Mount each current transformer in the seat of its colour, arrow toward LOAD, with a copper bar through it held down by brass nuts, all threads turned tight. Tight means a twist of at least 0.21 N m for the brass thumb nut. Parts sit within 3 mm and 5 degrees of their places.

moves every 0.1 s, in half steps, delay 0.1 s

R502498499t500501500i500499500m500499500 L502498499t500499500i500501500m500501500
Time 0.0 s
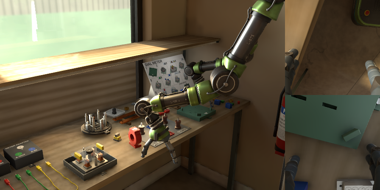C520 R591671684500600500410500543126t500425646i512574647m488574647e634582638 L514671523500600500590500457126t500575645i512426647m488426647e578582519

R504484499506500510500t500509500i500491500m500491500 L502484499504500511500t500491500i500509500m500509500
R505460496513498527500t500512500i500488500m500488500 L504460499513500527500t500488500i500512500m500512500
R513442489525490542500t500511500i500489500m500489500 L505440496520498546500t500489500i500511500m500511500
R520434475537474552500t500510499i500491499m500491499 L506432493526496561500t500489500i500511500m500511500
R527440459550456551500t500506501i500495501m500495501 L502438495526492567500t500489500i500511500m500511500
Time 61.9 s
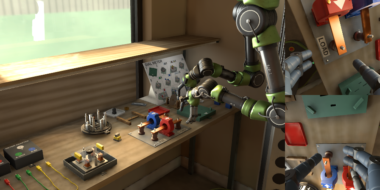C520 R554644629473596501567519428041t500470646i512529646m488528647e656618648 L553653597475593525466467588080t500549645i512452647m488452647e634613507

R502480499e500484500 L502480499e502482499
R500464500e500466500 L500464500e502466499
R500448500e500450500 L500448500e500450500
R502434499e497444499 L500434500e500444500
R502432499e497442499 L502430499e500442500
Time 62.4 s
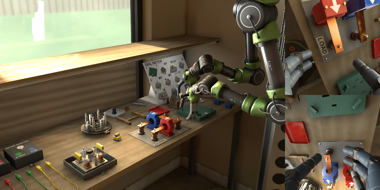C520 R554638629473596501567519428041t500470646i512529646m488528647e656614648 L553648597475593525466467588080t500549645i512452647m488452647e634609507

R502434499e497442499 L502434499e500442500
R502440499e500442500 L502440499e500442500
R500440500e500442500 L502442499e500442500
R500442500e500442500 L500442500e500442500
R501440502e500442500 L500440500e500442500
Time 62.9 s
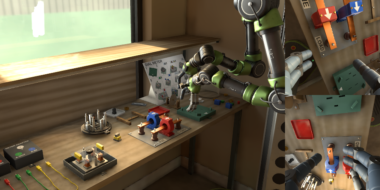C520 R554625629473596501567519428041t500470646i512529646m488528647e656603648 L553635597475593525466467588080t500549645i512452647m488452647e634598507

R503442501e500442500 L500442500e500442500
R503442501e500442500 L502442499e500442500
R502444499e501442502 L502444499e501442497
R502442499e500442500 L502444499e499442498
R502446499e501442502 L502446499e500442500
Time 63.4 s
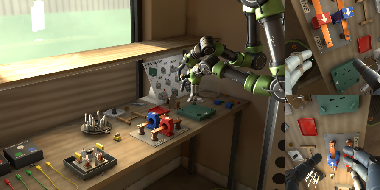C520 R554614629473596501567519428041t500470646i512529646m488528647e656592648 L553624597474593525466467588080t500549645i512452647m488452647e634586507

R502452499e503442503 L501452502e499442498
R500466500e505454502 L501466502e501454497
R500482500
L502492499
hold
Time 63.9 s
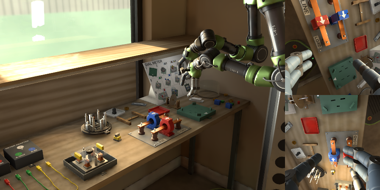C520 R554607629473596501567519428041t500470646i512529646m488528647e656582648 L553617597475593525466467588080t500549645i512452647m488452647e634576507

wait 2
B500500498
B500499492
B501499483
B502498473
B503497464
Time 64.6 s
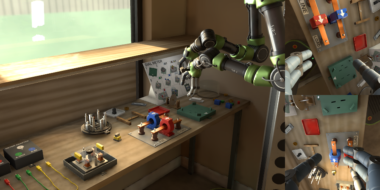C520 R555607631473596502565519427041t500470646i512529646m488528647e658581648 L554616599475593526468467589080t500549645i512452647m488452647e633576507

B503496455
B503496446
B503495439
B504494433
B504494428
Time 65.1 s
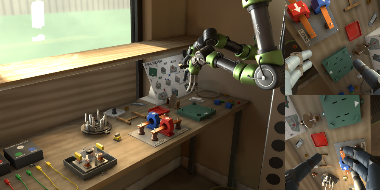C520 R564607648474596506552519417041t500470646i512529646m488528647e668581647 L557616617480593530484467593080t500549645i512452647m488452647e619576512

B504494423
B504494419
B505493417
B505493416
B505493417
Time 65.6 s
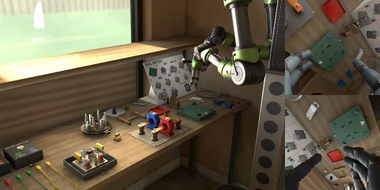C520 R585607671477596513526519405041t500470646i512529646m488528647e684581640 L570616643489593534511467594080t500549645i512452647m488452647e599576525

B504493418
B504493421
B504494424
B504495429
B504495435
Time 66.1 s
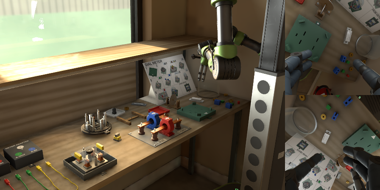C520 R612607688482596519497519402041t500470646i512529646m488528647e699581629 L590616665500593536538467587080t500549645i512452647m488452647e584576544

B504495442
B503496449
B502497457
B502497466
B502498476
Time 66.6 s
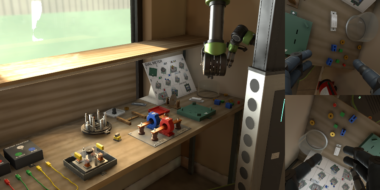C520 R634607694486596523477519405041t500470646i512529646m488528647e706581619 L607616677507593535555467577080t500549645i512452647m488452647e576576559

B501499486
hold
hold
hold
hold
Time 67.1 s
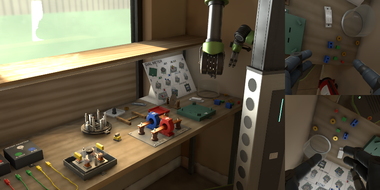C520 R639607695487596524473519406041t500470646i512529646m488528647e708581617 L611616679509593535558467574080t500549645i512452647m488452647e575576563

hold
R516514492501506502500 L517516511495508504500t500498500i500501500m500502500
R532530483501514502500 L533534524491518510500t500489500i500510500m500510500
R548546475501522504500 L551552536486528514500t500487500i500512500m500512500
R556554472502526506500 L560562545482534515500t500488500i500512500m500512500
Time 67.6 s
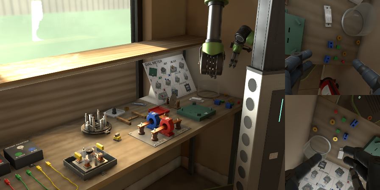C520 R640608694487596524470519407041t500470646i512529646m488528647e710581616 L613618680508594533561469573075t500546645i512454647m488455647e575577566

R557556469502528506500 L566568549481538516500t500489500i500512500m500512500
R554556468502528506500 L571572550481540516500t500495500i500503500m500504500
R548554468502528506500 L573574549480540514500i500503500m500502500
R542550471502528506500 L576576547478540515500t500497499i500503499m500503499
R536546471500530506500 L579578549477540513500t500490497i500509498m500509498
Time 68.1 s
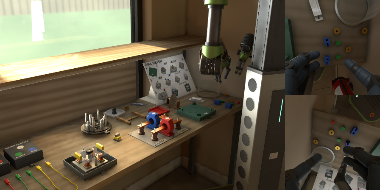C520 R651619688488595528453519414041t500470646i512529646m488528647e720577610 L625632689504598520580485558048t500532645i512467647m488468647e580583587

R528542472498530507500 L582580550477540513500t500498500i500502500m500502500
R521536470499532509500 L585582548479540512500t500492499i500506499m500506499
R516532470498532511500 L584584545481540512500t500504502i500498501m500498501
R515530466497536514500 L572580536484534508500
R513530463496540517500 L553574526488524507500
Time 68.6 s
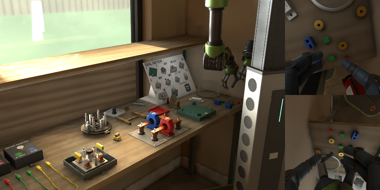C520 R656627683489595530435516425041t500470646i512529646m488528647e725575609 L641648699497600504594501535034t500525644i512474646m488474646e590583612

R513532461496542519500 L532562516493514503500
R510528460496540519500 L515550505
R507520469497530514500 L506532500
L501516497
hold
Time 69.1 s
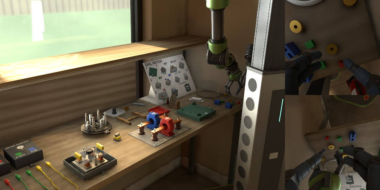C520 R659633677486594531417506445041t500470646i512529646m488528647e728574611 L649660702495600499597505525042t500530646i512471647m488471646e597580624

L499500498500500500500
R501500497
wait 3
R497498497 L497498497
hold
hold
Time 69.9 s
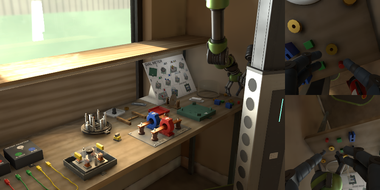C520 R659634676485594531415504447041t500470646i512529646m488528647e729574610 L649661702495600499597506525042t500530646i512471647m488471646e597580625

hold
hold
R499500496 L496502501
L495506504
L493516509499502498500
L493526509
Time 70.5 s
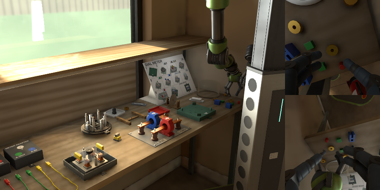C520 R659634675485594531415504447041t500470646i512529646m488528647e729574611 L648662703495600499597506525042t500530646i512471647m488471646e597580625

L493536509
L495540504
L496540501
L497534499
L499526498
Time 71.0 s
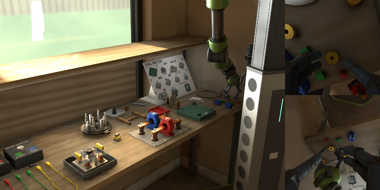C520 R659634675485594531415504447041t500470646i512529646m488528647e729574611 L647669704495600498597505524042t500530646i512471647m488471646e598578629

L499520496
hold
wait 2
L499500498
hold
hold
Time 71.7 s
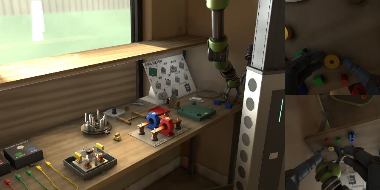C520 R659634675485594531415504447041t500470646i512529646m488528647e729574611 L647672704495600498597505524041t500530646i512471647m488471646e599577631

Lt500496500i500504500m500504500
Lt500495500i500505500m500505500
Lt500495500i500505500
Lt500495500i500505500m500505500
Lt500495500i500505500m500505500
Lt500495500i500505500m500505500
Lt500495500i500505500m500505500
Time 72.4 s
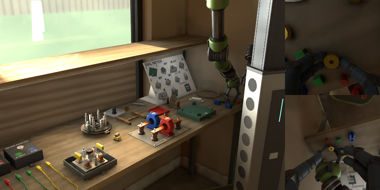C520 R659634675485594531415504447041t500470646i512529646m488528647e729574611 L647672704495600498597505524028t500523646i512478647m488478646e599577631

Lt500495500i500505500m500505500
Lt500499500i500501500m500505500
R502494499 L499498498t500496499i500503499m500502500
R510474505500490500500 L499490498t500489496i500508497m500507497
R522450513501476502500 L499480498t500482492i500514495m500511495
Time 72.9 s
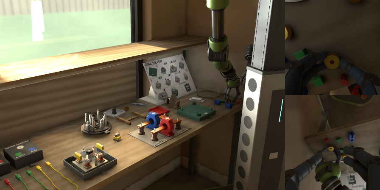C520 R659634675485594531415504447041t500470646i512529646m488528647e729574611 L647672704495600498597505524022t500521646i512481647m488482647e599577631

R529426530498464501500 L497468499t500481492i500515495m500513495
R525412548493460498500 L492460497500498500500i500515495m500514495
R507410574484464493500 L480454499501496497500
R487420599476470488500 L465454499500494494500
R462436618467478483500 L445456502501490491500
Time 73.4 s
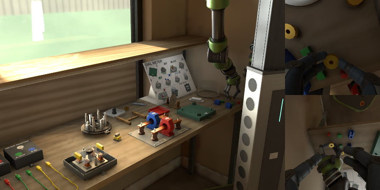C520 R663621682480595523427501431041t500470646i512529646m488528647e724572599 L647667704496600498597505524019t500518645i512481647m488483646e597579628

R444454627462486478500 L427460505499486487500
R429472626460494475500 L412464506499482486500
R417486623460502475500 L400466502498478484500
R409502613464508473500 L387466497499474486500
R403520598470514473500 L378464490499468486500
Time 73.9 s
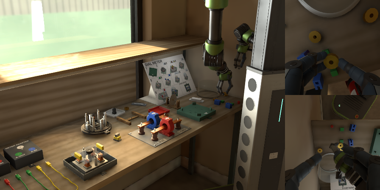C520 R653613705492600498434493426041t500470646i512529646m488528647e693584626 L633659705504600498594497534019t500518645i512481647m488483646e590581620

R404548572482520477500 L374460478500462489500
R410576544493524483500 L373460470500458494500
R425600510505530492500 L383462460501456497500
R438614483514536499500 L398466454503456501500
R452618465519540504500 L416472449502458506500
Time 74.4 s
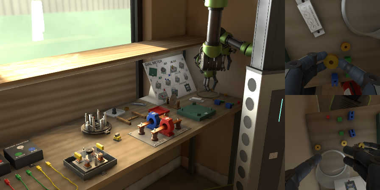C520 R635623719505599485423494436041t500470646i512529646m488528647e674580650 L609652702512599500583490556019t500518645i512481647m488483646e585584607

R460616458520544507500 L432478447503462507500
R462612459516546509500 L444484445504464509500
R462608463514548509500 L452488442504464509500
R465596471509542507500 L462494435506462510500t500484494i500516494
R472584477507534506500 L471498430509458512500
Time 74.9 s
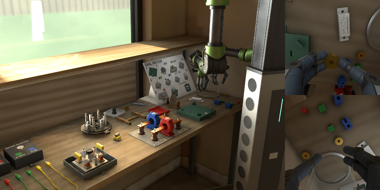C520 R626646713499600495408497460041t500470646i512529646m488528647e672580648 L595648692508600505565491575019t500518645i512481647m488483646e585583590

R482564486504524505500 L480504426513456512500
R490548491501514504500 L488508425518456512500
R496534495 L495512427520456512500
R499526496 L502512433521458511500
L503508452
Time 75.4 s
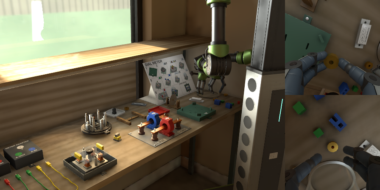C520 R622659710496600499403496476041t500470646i512529646m488528647e668579650 L590649678497599514541489590019t500518645i512482647m488483646e584579570

R500508500 L505502474510484505500
hold
hold
hold
L501498497
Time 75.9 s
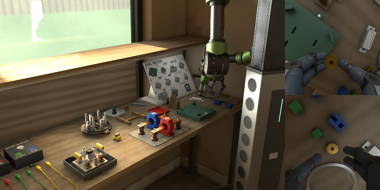C520 R622661710496600498403495476041t500470646i512529646m488528647e667578651 L590650673492598520530483594019t500518645i512482647m488483646e580576562

hold
R501498497
hold
R502498499
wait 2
R504510499
R502524499
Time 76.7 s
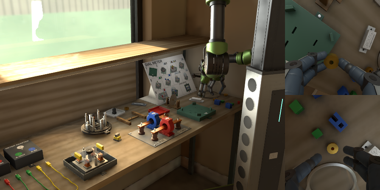C520 R622661710495600498403495476041t500470646i512529646m488528647e668579651 L590650673492598520530483594019t500518645i512482647m488483646e580576562

R502536499501500502500 Lt500484494m500515494
R502544499
R502542499
R502538499
R502528499
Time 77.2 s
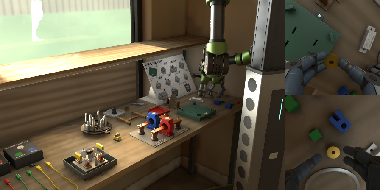C520 R622668710495600499403495476041t500470646i512529646m488528647e666578652 L590650673492598520530483594019t500518645i512482646m488483646e580576562

R502522499
hold
hold
hold
hold
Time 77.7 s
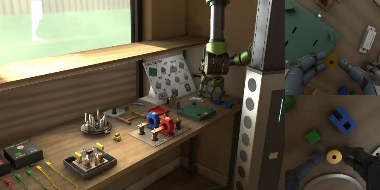C520 R622672710495600499403495476041t500470646i512529646m488528647e664577654 L590650673492598520530483594019t500518645i512482646m488483646e580576562

hold
hold
Rt500499500
R500500500
hold
hold
R502500499
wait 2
Rt500505500i500495500m500495500
hold
Rt500505500m500495500
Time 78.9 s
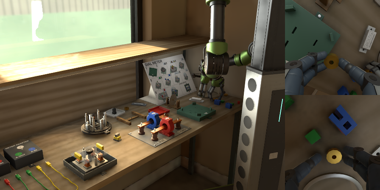C520 R622672710495600499403495476040t500470645i512528646m488528647e664577654 L590650673492598520530483594019t500518645i512482646m488483646e580576562

Rt500505500i500495500m500495500
Rt500505500i500495500m500495500
Rt500505500m500495500
Rt500505500i500495500m500495500
Rt500505500i500495500m500495500
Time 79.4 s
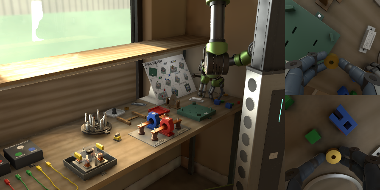C520 R622672710495600499403495476025t500478645i512521646m488520647e664577654 L590650673492598520530483594019t500518645i512482646m488483646e580576562

Rt500500499i500499500m500499500
R501498497t500507497i500496498m500495498
R501486497t500513494i500491496m500490496
R499470498t500519493i500487495m500486495
R497444497502494499500t500517493
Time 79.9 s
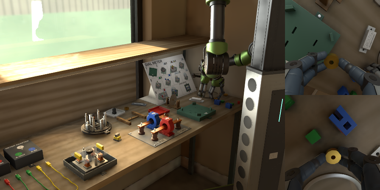C520 R622671710495600499403495476019t500481644i512518646m488517646e664577654 L590650673492598520530483594019t500518645i512482646m488483646e580576562

R491424493501488497500t500516494m500487495
R480406488503474492500i500487495
R470398484505464490500
R463398478504454488500
R459400477503452486500
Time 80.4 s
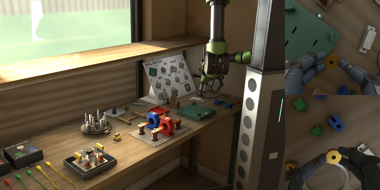C520 R619656709499600500407499462019t500482644i512518646m488517646e667579649 L590650673492598520530483594019t500518645i512482646m488483646e580576562

R458404475501450485500
R458406475501450485500
R460406475498450484500
R459404473498450484500
R462402470495450483500
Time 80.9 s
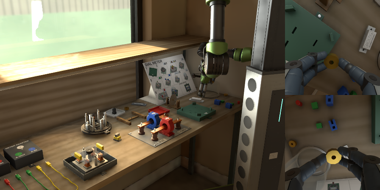C520 R610637704508600502425507434019t500482644i512518646m488517646e666579646 L590650673492598520530483594019t500518645i512482646m488483646e580576562

R466400468493450481500
R479400463492450484500
R498402456491450488500
R528414446492450497500
R558430439495450504500 Lt500485495
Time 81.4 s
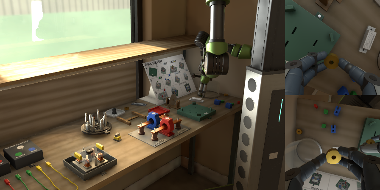C520 R606618697518598502453510412019t500482644i512518646m488517646e663579643 L590650673492598520530483594019t500518645i512482646m488483646e580576562

R589452435499452513500
R610472436501454519500
R629494439502456523500
R636512443505456524500
R639530450505458524500
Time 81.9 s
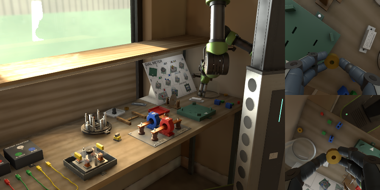C520 R623611686507600506482507402019t500482644i512518646m488517646e686584631 L590650673492598520530483594019t500519645i512483646m488484646e580576562

R638546457504460522500
R629566467500464517500
R618582478497468510500
R602600492492472501500
R586612505489478494500
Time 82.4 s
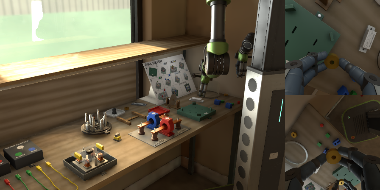C520 R649623679494600506507507400019t500482644i512518646m488517646e720577608 L590650673492598520530483594019t500519645i512483646m488484646e580576562

R564608516487484488500
R544594519487488488500t500514495m500486495
R525562516492492490500
R513534510495496493500
hold
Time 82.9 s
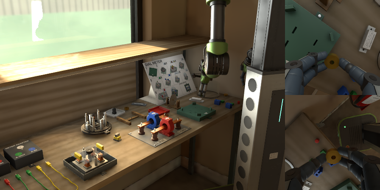C520 R660641681500600498517498402019t500482644i512518646m488517646e716575598 L590650673492598520530483594019t500519645i512483646m488484646e580576562

hold
hold
hold
hold
R500488500e499488498 L500490500e502490499
R502472499e499472498 L500472500e502472499
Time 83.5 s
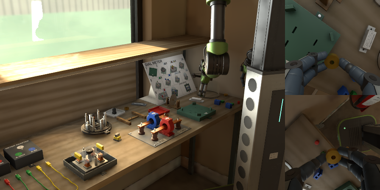C520 R660642682501600497518497402019t500482644i512518646m488517646e715575598 L590650673492598520530483594019t500519645i512483646m488484646e580576562

R502454499e499454498 L500454500e502456499
R501442497e499444498 L499442498t500483494m500513495e501444497
R499440498e500442500 L499440498e502442499
R499450498e500448500 L499450498e500448500
R500468500e500466500 L500468500e500466500
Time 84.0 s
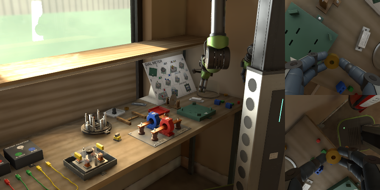C520 R660634682501600497518497402019t500482644i512518646m488517646e715568598 L590642673492598520530483594019t500519645i512483646m488484646e580568562

hold
hold
hold
hold
hold
hold
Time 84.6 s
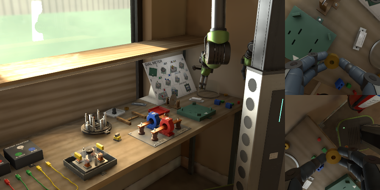C520 R660630682501600497518497402019t500482644i512518646m488517646e715563598 L590638673492598520530483594019t500519645i512483646m488484646e580564562

B499505501
B498513504
B496522507
B494531510
B492540513
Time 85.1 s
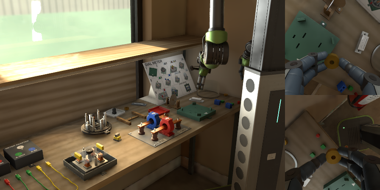C520 R654630680501600497519497402019t500482644i512518646m488517646e710563597 L584638670491598520529484594019t500519645i512483646m488484646e576564559

B490547515
R496498495 B489553517
B488559519
B488563520
B487565521
